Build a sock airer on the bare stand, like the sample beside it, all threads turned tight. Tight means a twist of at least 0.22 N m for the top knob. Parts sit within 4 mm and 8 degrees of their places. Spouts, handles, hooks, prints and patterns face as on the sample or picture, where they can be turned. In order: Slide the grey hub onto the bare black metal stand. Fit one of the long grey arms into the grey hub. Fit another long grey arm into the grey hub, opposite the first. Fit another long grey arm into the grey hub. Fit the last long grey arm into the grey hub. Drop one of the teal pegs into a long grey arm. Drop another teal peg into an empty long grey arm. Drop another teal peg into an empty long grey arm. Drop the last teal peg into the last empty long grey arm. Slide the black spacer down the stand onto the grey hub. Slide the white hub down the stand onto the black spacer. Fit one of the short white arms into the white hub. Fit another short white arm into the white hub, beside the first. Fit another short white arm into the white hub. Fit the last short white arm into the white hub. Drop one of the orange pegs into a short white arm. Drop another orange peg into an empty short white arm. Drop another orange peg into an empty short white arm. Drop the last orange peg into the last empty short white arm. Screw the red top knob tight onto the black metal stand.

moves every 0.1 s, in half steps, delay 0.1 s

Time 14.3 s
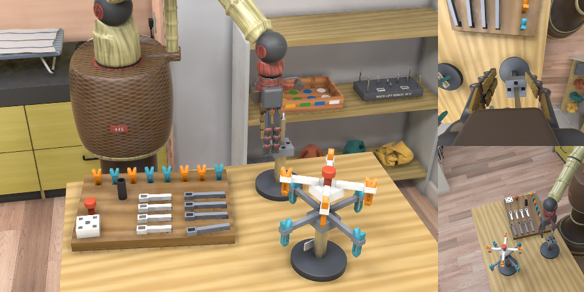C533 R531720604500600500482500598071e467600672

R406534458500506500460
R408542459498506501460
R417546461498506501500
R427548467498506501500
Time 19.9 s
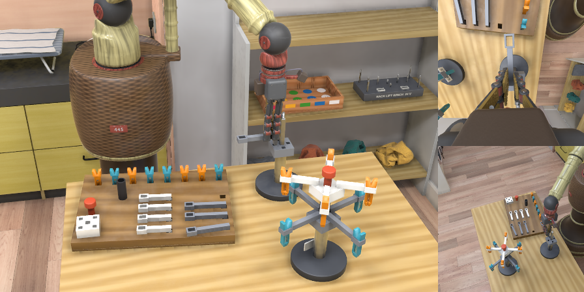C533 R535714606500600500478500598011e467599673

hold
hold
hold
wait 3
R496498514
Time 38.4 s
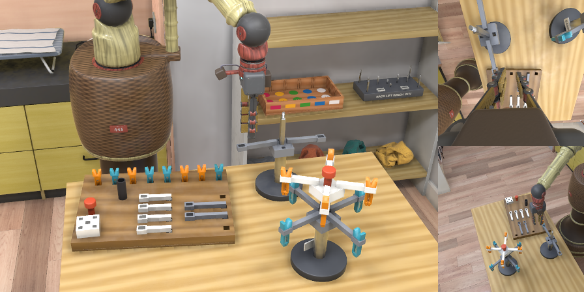C533 R519703590500600501513501401024e458596668

R433568461
R440574466498504501500
R452576475
R465576481499504498500
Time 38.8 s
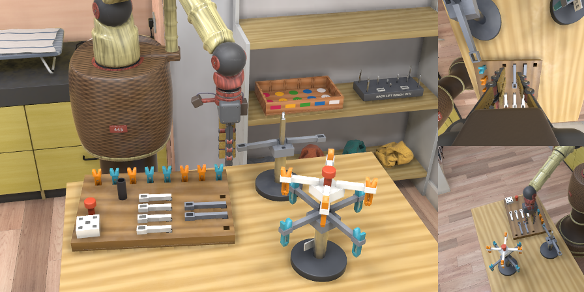C533 R504719580500600501510501400027e454602660

R478574490
R489570497
R497562502498500501500
R498556504
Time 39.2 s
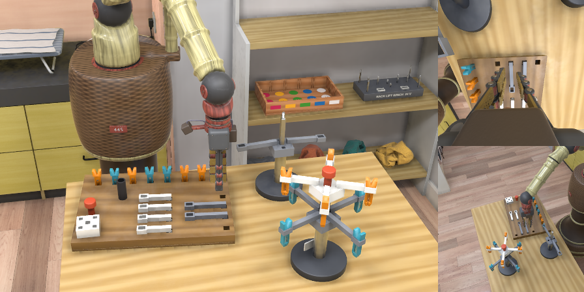C533 R500735577501600501508501400027e454610654

R498540504
R497526502
R498510501
hold
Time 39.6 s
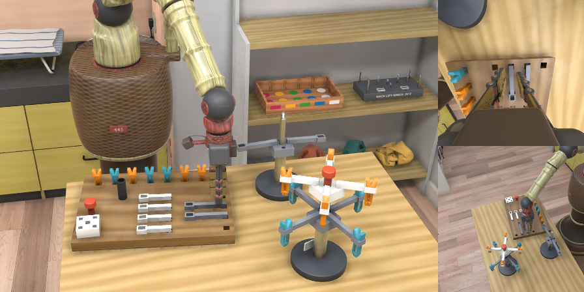C533 R500746577500600500508500400027e455616652

Re507504491
hold
hold
hold
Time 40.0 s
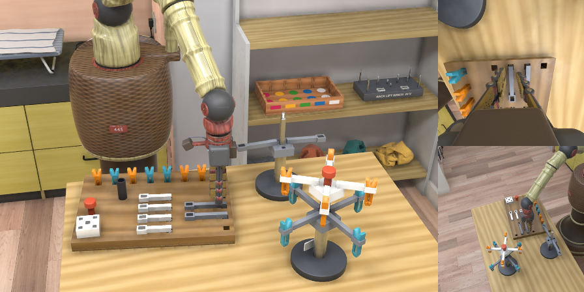C533 R500746577500600500508500400027e456616651

hold
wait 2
R503510501
R507522500500502500480
R505528501
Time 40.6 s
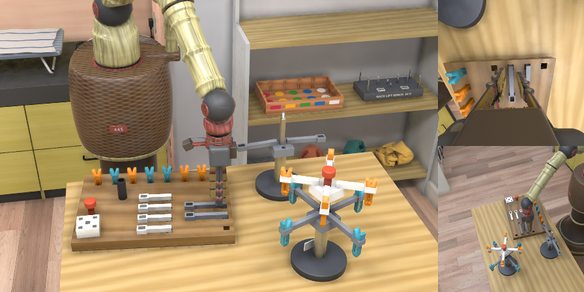C533 R500747577500600500508500400027e456616651

R501522502
R499512503
R498506504
hold
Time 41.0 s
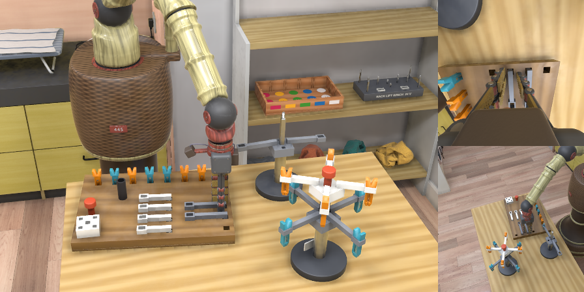C533 R501752577500600500507500400026e457620649

hold
hold
hold
R497490502498500501495
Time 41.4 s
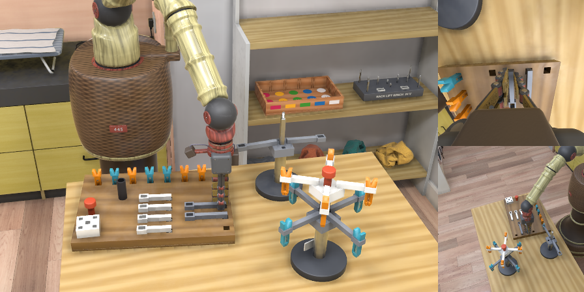C533 R501752577500600500507500400011e457620649

R497476502
R499454503
R498438504
R500428507500508500500
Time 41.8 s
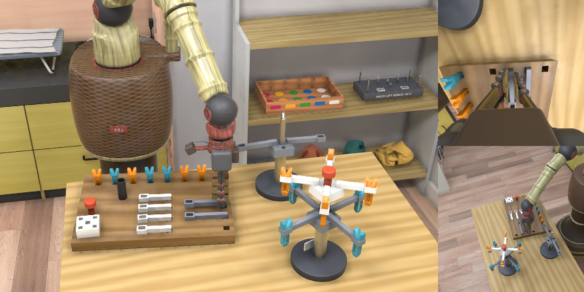C533 R501748577500600500507500400011e457617651

R507424512502516499500
R519420521502526499500
R531418533500534500500
R539416542500538500500
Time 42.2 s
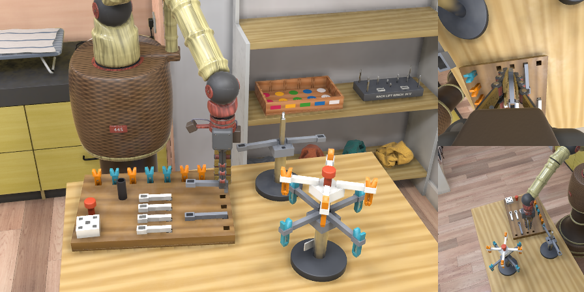C533 R503733579500600500496500400011e455608656

R542414547500538500500
R542412547502538499500
R545414548502538499500
R545416548502538499500
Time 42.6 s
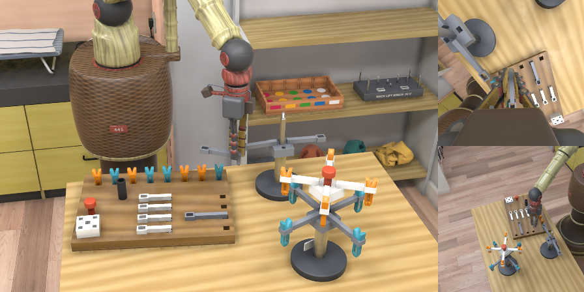C533 R512715589500600499468499405011e457598666

R545418548502538499500
R546422550502538499500
R545426548500538500500
R545434548500538500500
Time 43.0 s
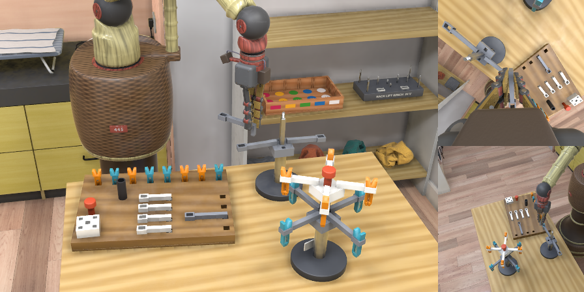C533 R522698599500600499442500418011e458590674

R545440548502538499500
R543454549502538499500
R543466549502538499500
R539484547502538499500
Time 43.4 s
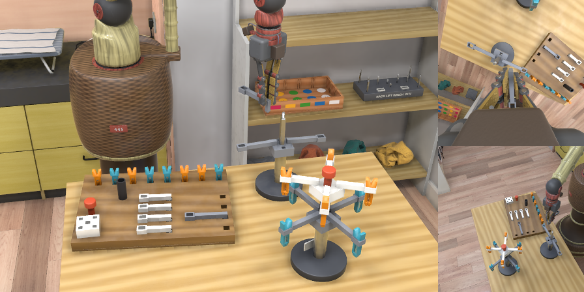C533 R532686609500600499422500438011e460587681

R536498541500538500500
R529516534500538500500
R521528524499538498500
R513544518501532497500
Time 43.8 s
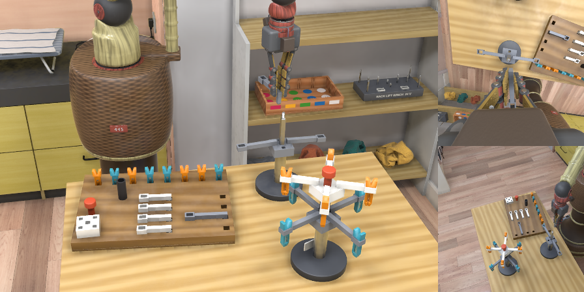C533 R540686618499600500407499463011e464587684

R504556511502526499500
R500564507500516500500
R498566504
R498562504
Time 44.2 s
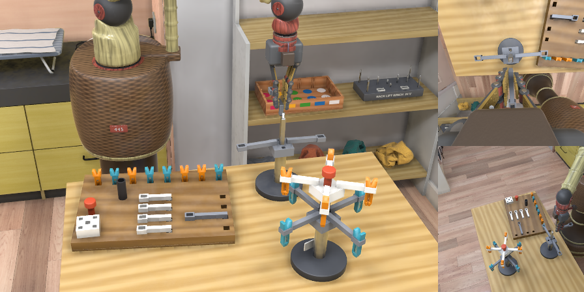C533 R543698620499600500402500482011e467591683

R498556504
R498544504
R497532502
R497512502
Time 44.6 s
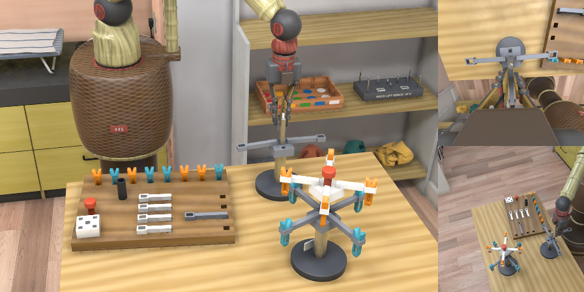C533 R543711620499600500402499482011e470595681

R497500502
hold
hold
hold
hold
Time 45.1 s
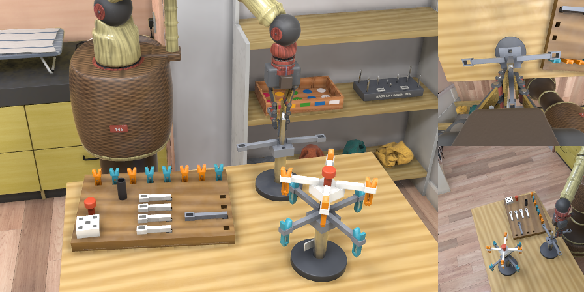C533 R543713620500600500402500482011e470596681

hold
R496500498500498500500
R496504493500496500500
R496504493
R497502495499498498500
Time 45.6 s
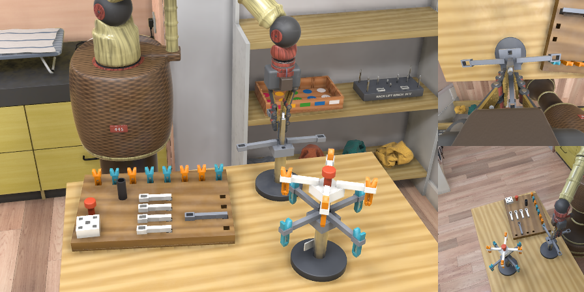C533 R543715619499600500402499480011e471597680

R496504498
R497508502
R498516504
R499522503
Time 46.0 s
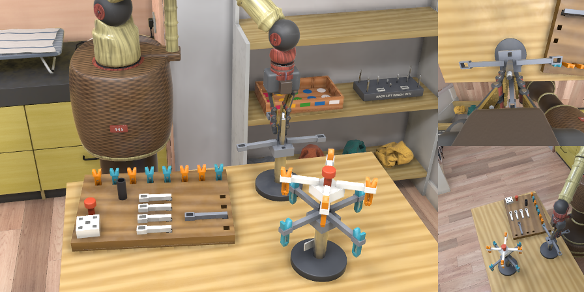C533 R542717618500600500402500479011e471598679

R497522502
R497514502
R497504502
hold
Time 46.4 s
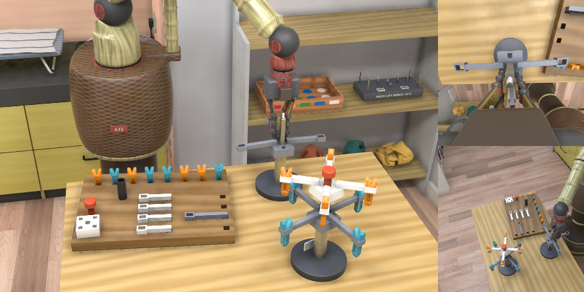C533 R543721618500600500402500479011e472600678

hold
R497498502500500500513
hold
hold
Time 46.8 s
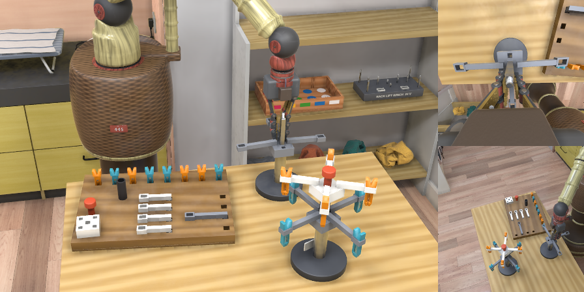C533 R542721618500600499402500479011e472600678

hold
hold
hold
hold
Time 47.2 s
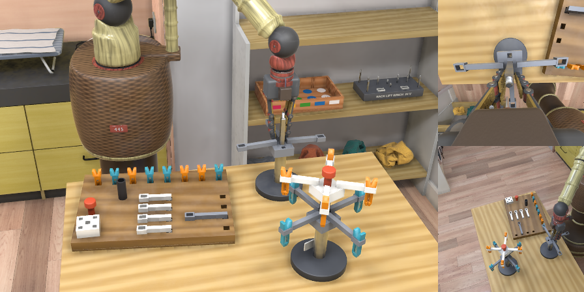C533 R542721618500600499402500479023e472600678

hold
R498482504
R498462504
R498438501
R497424502
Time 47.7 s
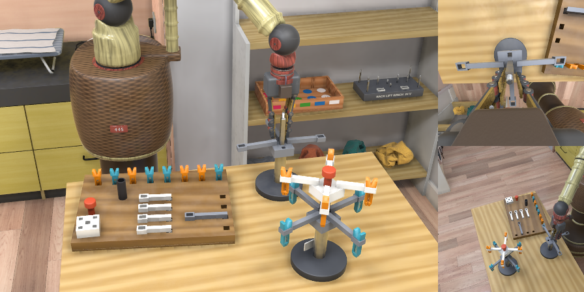C533 R543718618500600500402500479024e471598679

R498414501
R497414499500498500500
R491422493501488502500
R484436484501478502500
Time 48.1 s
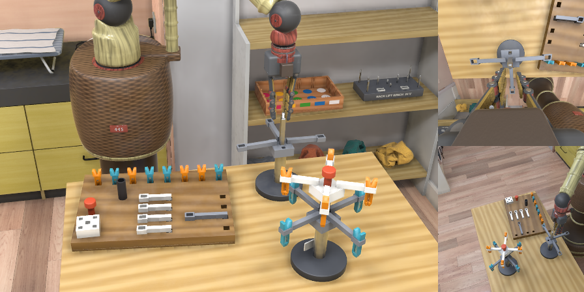C533 R542701618500600499402500479024e467592682

R473456470500470500500
R464474459500466500500
R454492450500464500500
R452508447500462500500
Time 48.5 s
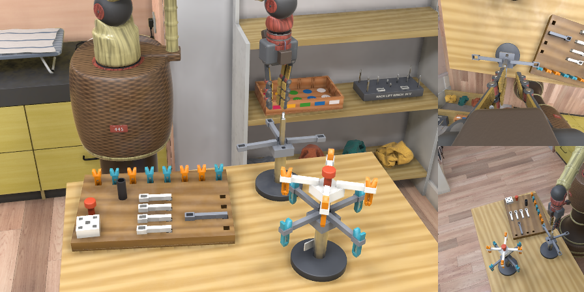C533 R537692612500600500409500459024e464590681

R451526445500462500500
R451536445500462500500
R451544445498462501500
R451550445498464501503
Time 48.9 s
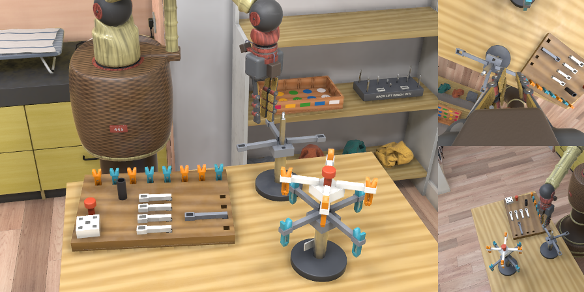C533 R528697599501600501424501435024e461593673

R450556446498464501500
R450560446498462501500
R451564445498462501500
R452566447500462500500
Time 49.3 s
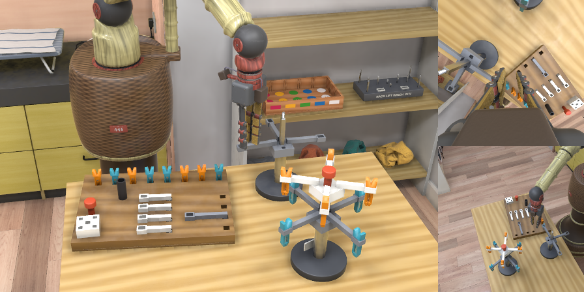C533 R518710587500600500445500417027e459600665

R452564447499462498500
R452564447497464499500
R456562454497464499500
R462562460497462499500
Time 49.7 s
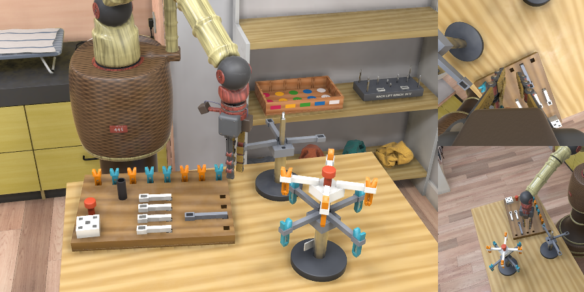C533 R508725574500600501470501405027e457610655

R470558469498462501500
R478554478498464501500
R486548488497472499500
R492542495499480498500
